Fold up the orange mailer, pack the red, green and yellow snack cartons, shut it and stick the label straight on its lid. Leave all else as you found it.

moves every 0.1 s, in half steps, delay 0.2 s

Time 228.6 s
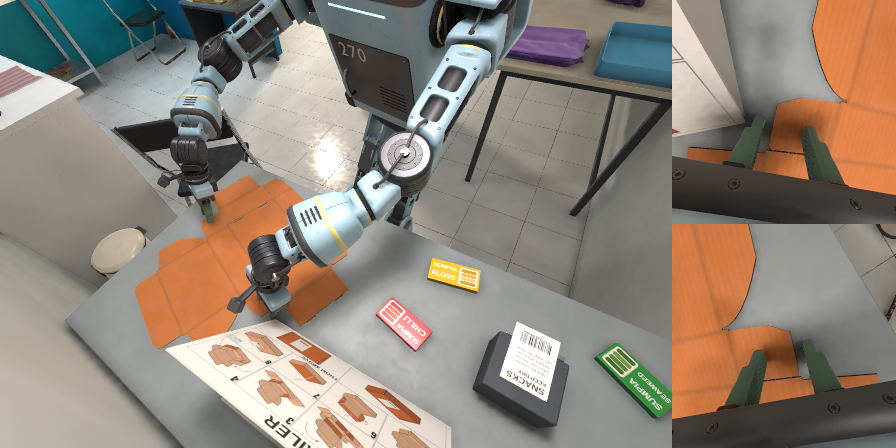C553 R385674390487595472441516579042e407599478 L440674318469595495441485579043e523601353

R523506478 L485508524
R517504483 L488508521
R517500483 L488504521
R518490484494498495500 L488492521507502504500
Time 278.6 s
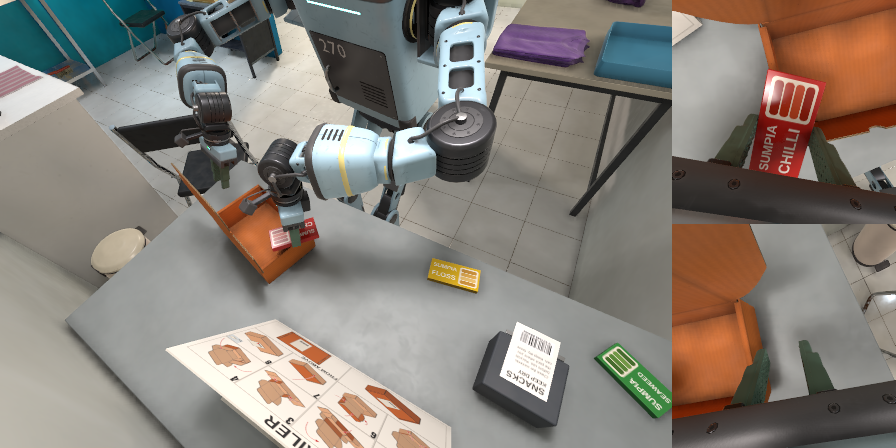C553 R405649400475594476431500573034e389585484 L457648354488599495469501595057e542583344

L430496556500462500500
L433496553499464502500
L441498547499468502500
L460500531500478500500
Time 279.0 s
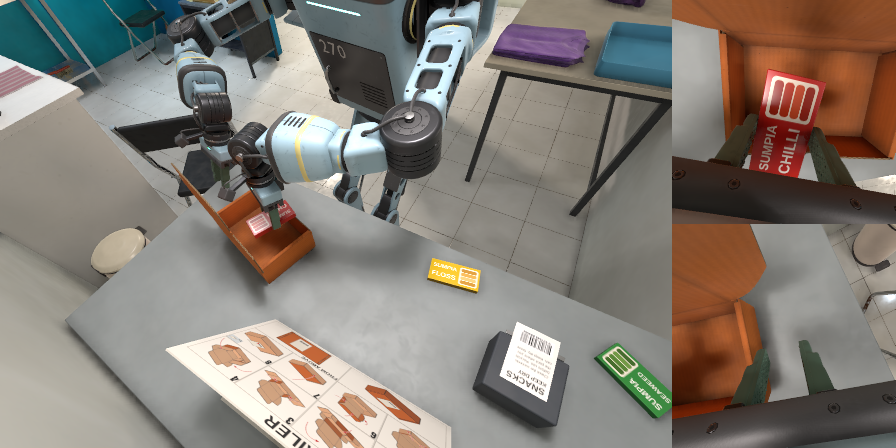C553 R405650400475594476431500573034e389586484 L444647365489599493446500584057e524584349

L483500514
hold
hold
hold
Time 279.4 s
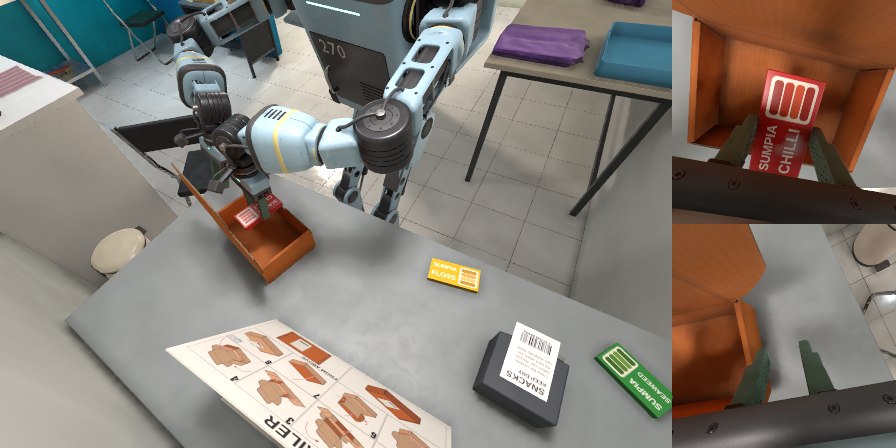C553 R404649400475594476431500573034e389586484 L435647372491599491433500574057e514585355

L488526490
L477556480
L482584484500500500500e485536521
L491596492e489540522
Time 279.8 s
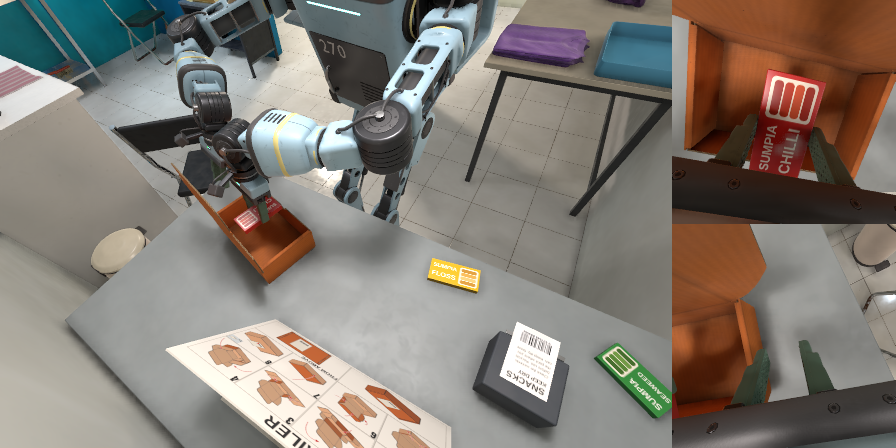C553 R405649400475594476431500573034e389586484 L434651371490599491433500574057e514586355

L498582499
L502560501
L500538500
L501526498
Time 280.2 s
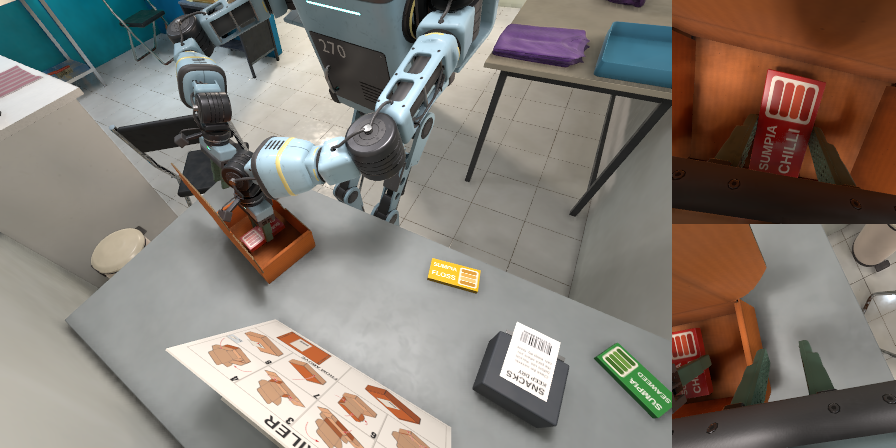C553 R405649400475594476431500573034e389586484 L432669369490599492433500574057e511595360

L500512500
hold
hold
hold
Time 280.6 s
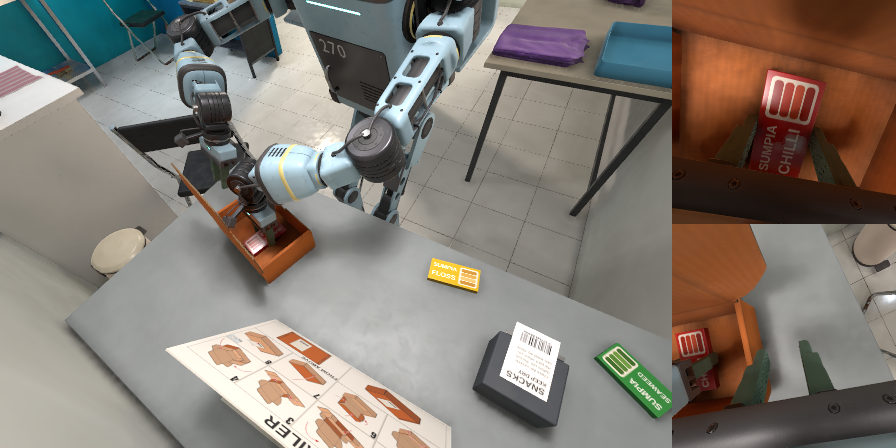C553 R405649400475594476431500572034e389586484 L432673369490599491433500574057e511598362

L500502500500500500521
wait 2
L500498500
L500494500
L500468500
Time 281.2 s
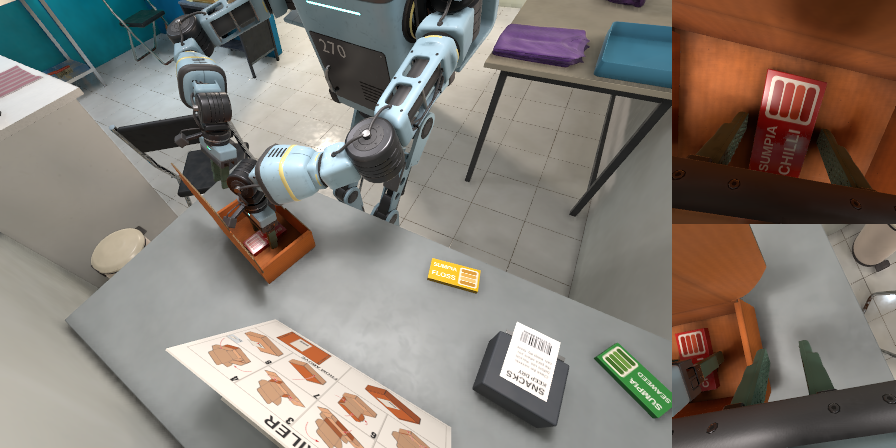C553 R405649400475594476431500573034e389586484 L432674369490599492433500574078e511598362

L500436500
L500410497500498500500e507450477
L507402495
L533414483498494499500
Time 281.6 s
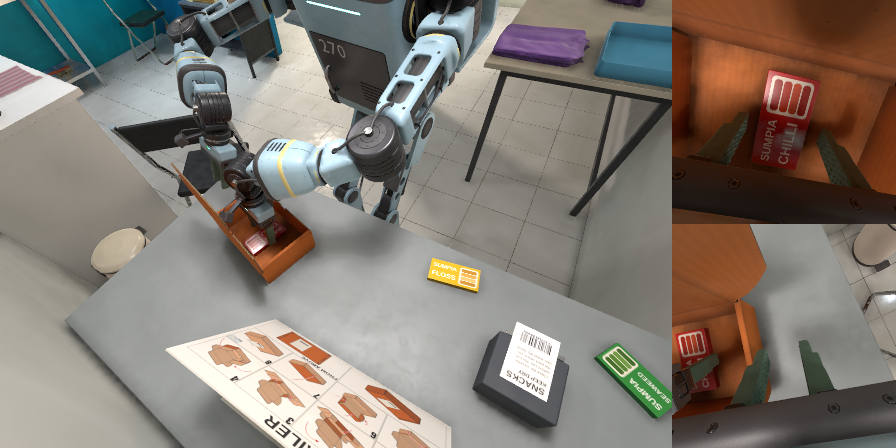C553 R405649400475594476431500572034e389586484 L432669369490599491433500574078e511595360

L560436467497490500500
L583466455497488500500
L593488451497486500500e588486459
L596500450497484500500e591490465
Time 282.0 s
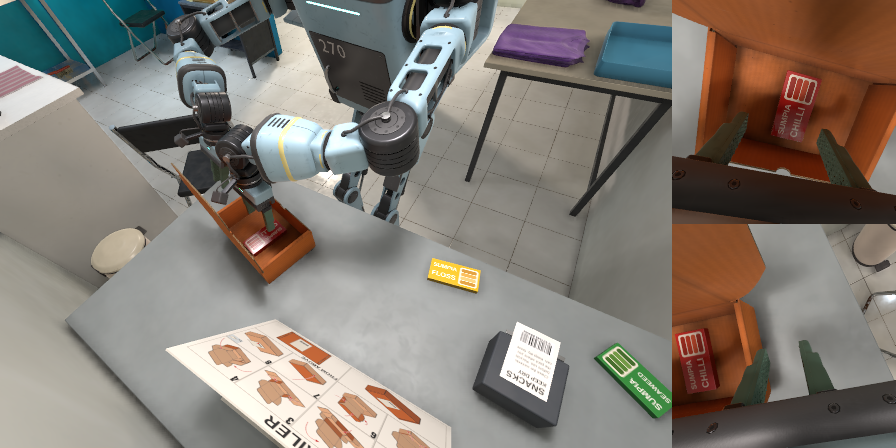C553 R404649400475594476431500573034e389586484 L439649365490599490430501571078e519586353

L594500449497484500500e593492472
L597502449497486497500e595494479
L597500449496486499500e594490486
L597502449497484500500e594490492
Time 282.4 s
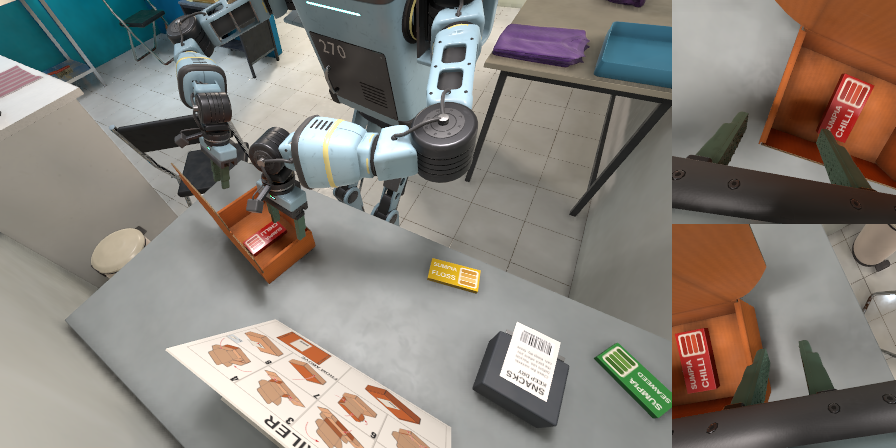C553 R405650400475594476431500573034e389586484 L459647355491599486422502563078e539583345

L597502449497484500500
L596502450497486500500
L596500450496486499500
L596500450496484499500
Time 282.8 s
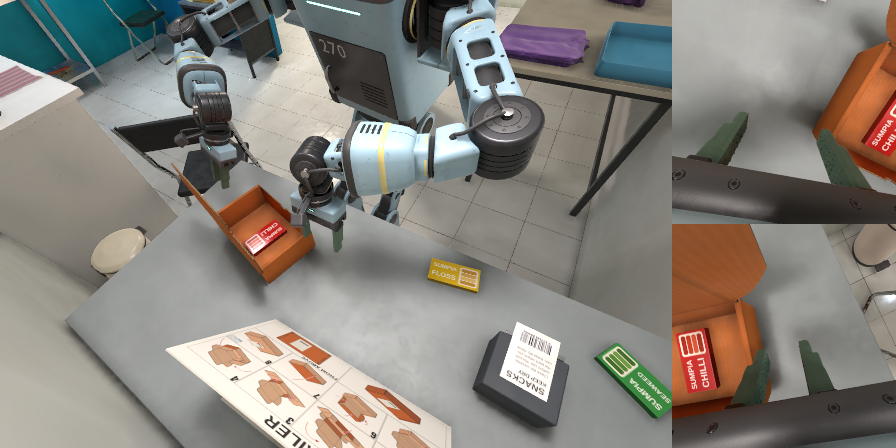C553 R405649400475594476431500572034e389586484 L480647343493598483416503554078e559581343

L597498452497484500500
L597498452497484500500
L596498453497484500500
L597498452496484499500
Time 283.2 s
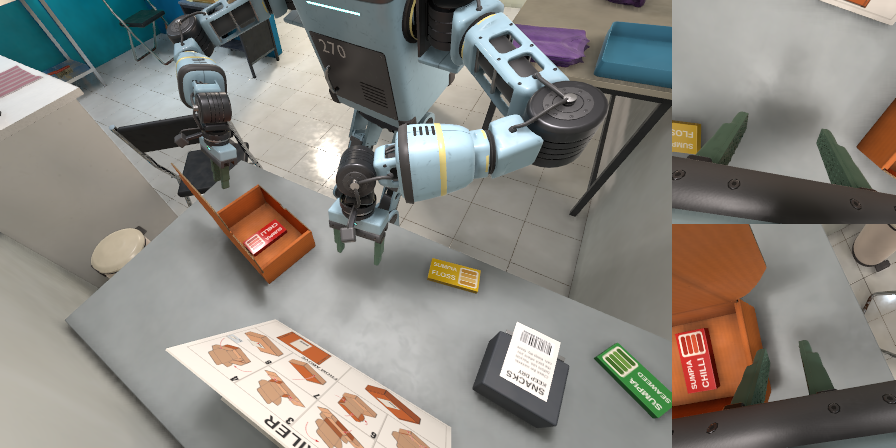C553 R404649400475594476431500572034e389586484 L501647333494598479410504544078e580579346

L597498452496484499500
L599498453497484500500
L599496453496482502500
L597496454494482500500
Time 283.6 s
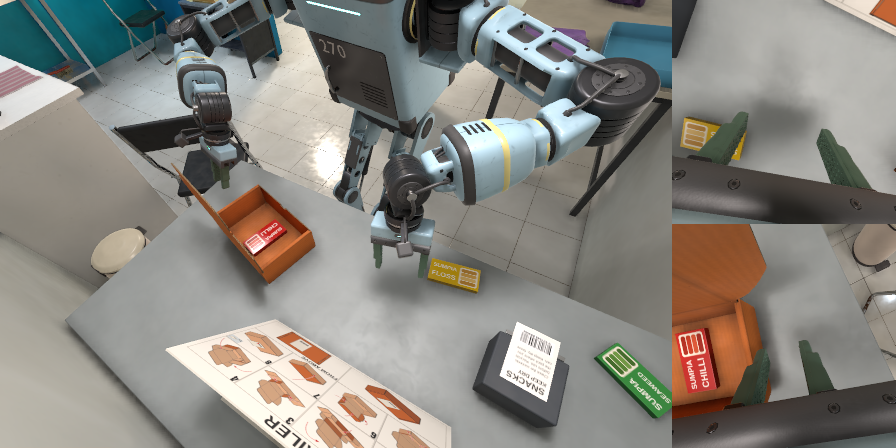C553 R405649400475594476431500572034e389586484 L522647322497597476406505533078e597576352

L597498454496484499500
L597496454497484500500
L599496453496482502500
L597496454494482500500
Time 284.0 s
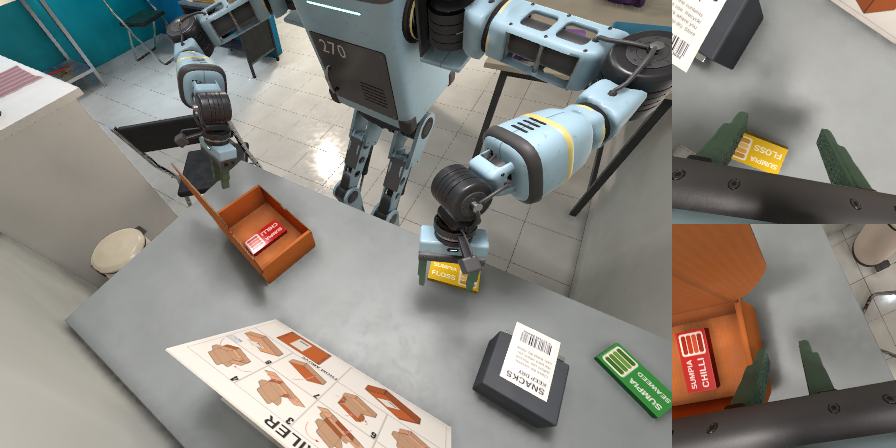C553 R405649400475594476431500572034e389586484 L543646312500596473402506520078e609572361

L597496454496484499500e529492528
L599496453497484500500e527496526
L599498453496482502500e521500521
L597496452494482500500
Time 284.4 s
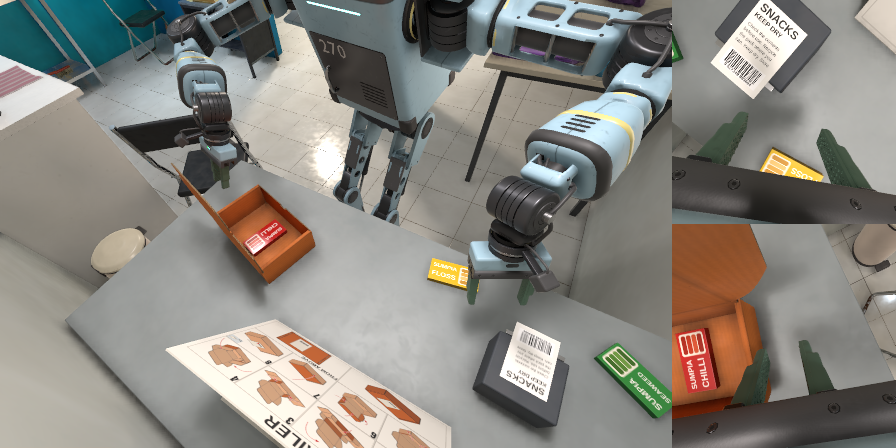C553 R405649400475594476431500572034e389586484 L564645302503595470400505508078e617569368

L597504454496482499500
L597506454494480500500
L597508452494478500500
L596516453494476500500
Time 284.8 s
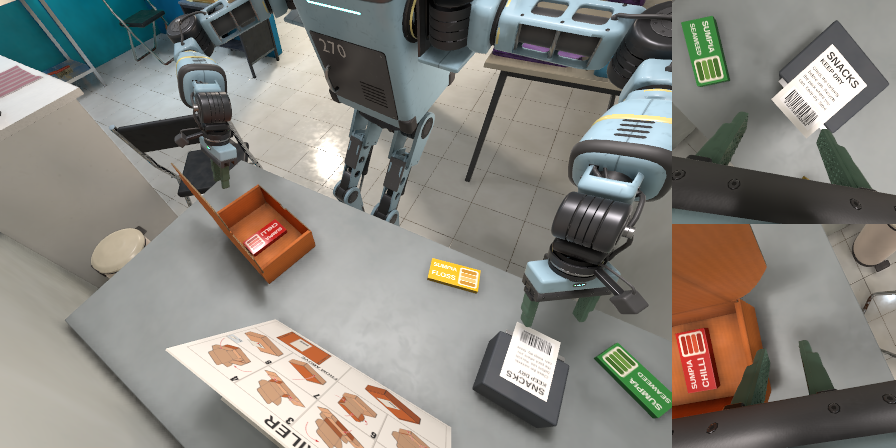C553 R405649400475594476431500572034e389586484 L585645292506595469400505494078e620568371

L593524453493474502500
L592534455493472502500
L586542458492470501500
L575542462493470499500
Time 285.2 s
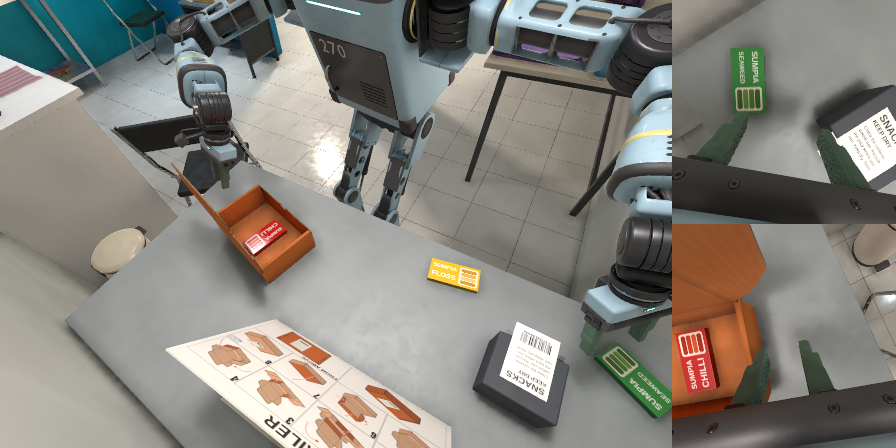C553 R405649400475594476431500572034e389586484 L604648283510594466402503479078e619569370

L559534469494476500500
L534520482496486502500
L512508495
hold
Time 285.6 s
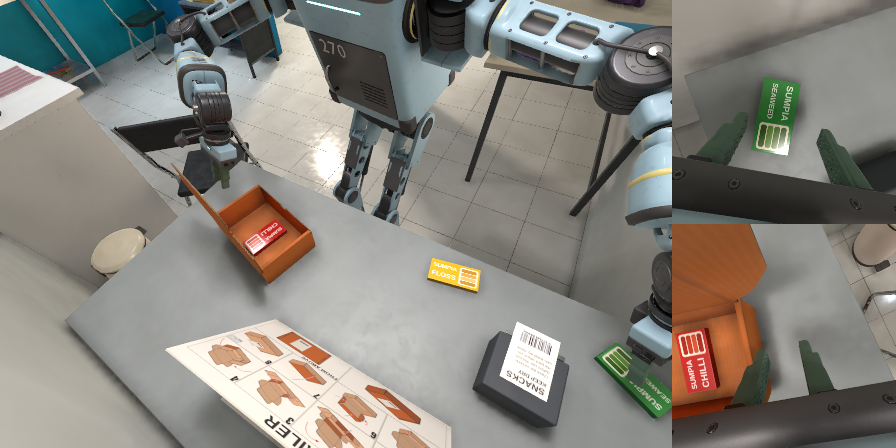C553 R405649400475594476431500573034e389586484 L623657273517592465410500457078e611574362

hold
hold
hold
L500526500
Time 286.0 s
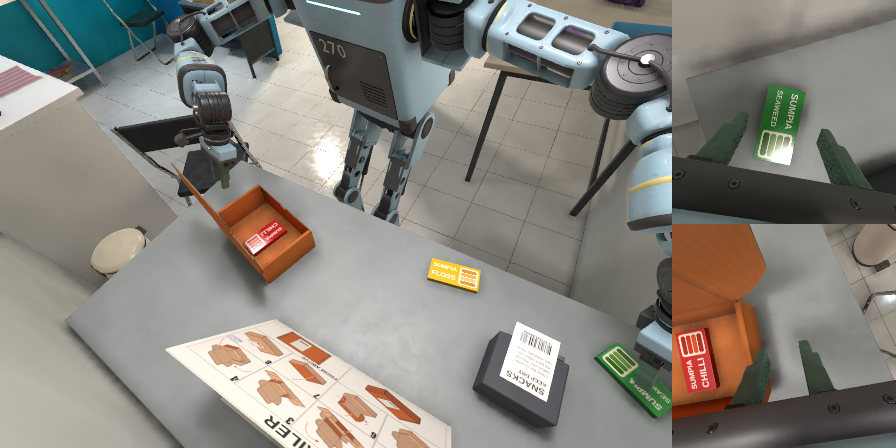C553 R405649400475594476431500573034e389586484 L624658272517592464411499455078e610574362

L500550503500502500500
L500558503
L502552501
L500542500
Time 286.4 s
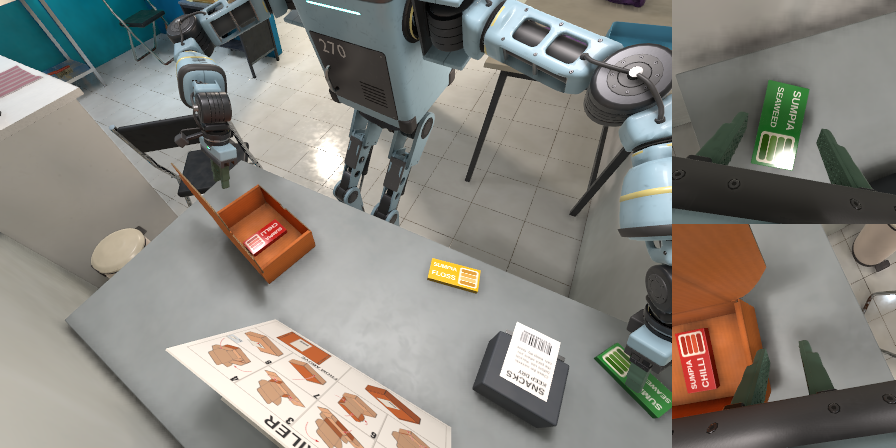C553 R405649400475594476431500573034e389586484 L624665273517592464410499455078e608577360

L500532500
L500516500
hold
hold
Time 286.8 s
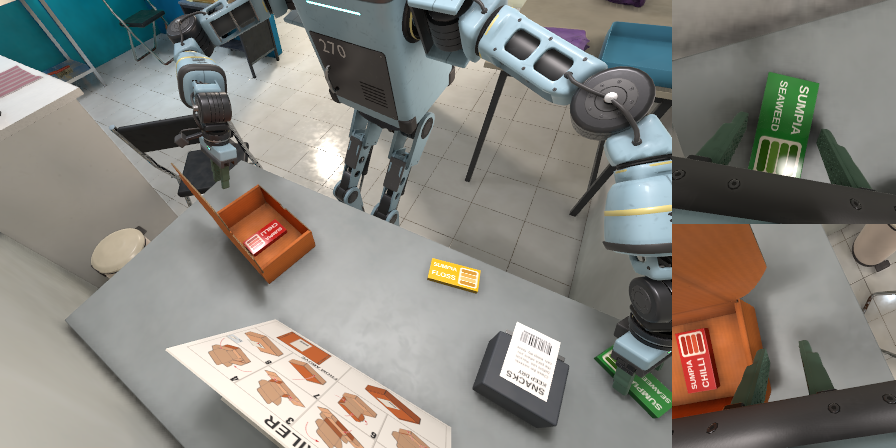C553 R405649400475594476431500572034e389586484 L624673273517592464410499455078e603582357

hold
L500500500500500500477
hold
hold
hold
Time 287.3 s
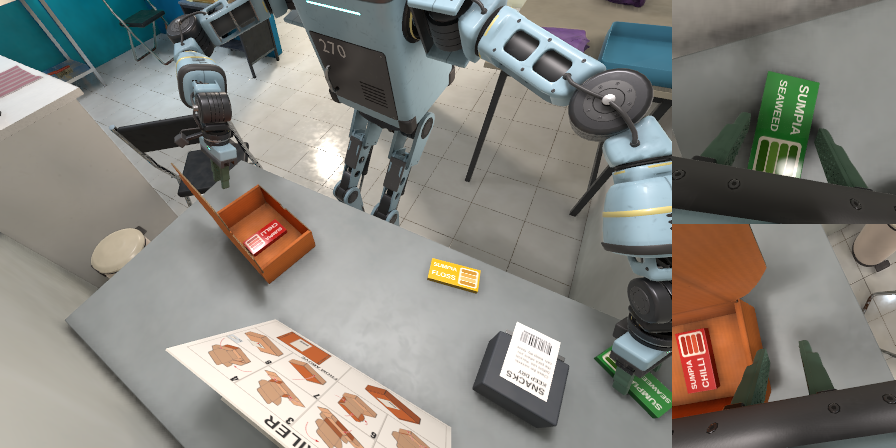C553 R405649400475594476431500573034e389586484 L624674273517592464410499455066e603583357

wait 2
L503492500
L503480500
L499452502
L489420506500504500500
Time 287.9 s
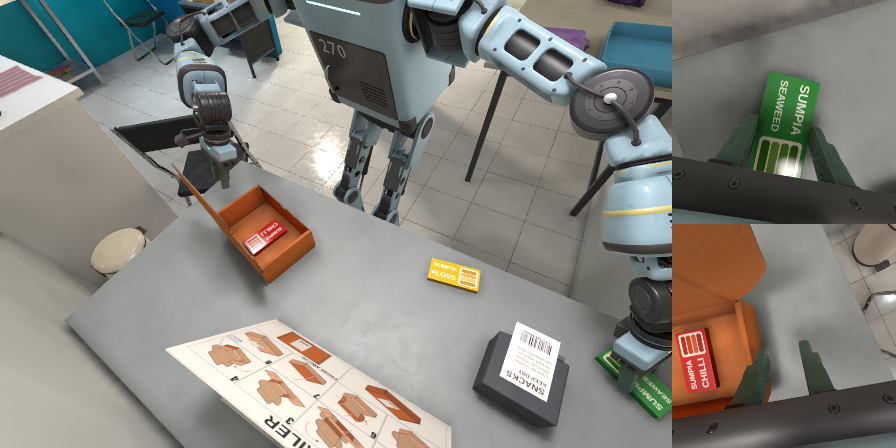C553 R405649400475594476431500573034e389586484 L625672273517592464410500456057e603582357

L472410518500510500500
L446426535500520500500
L423440547500528500500e561470558
L414450550500530500500
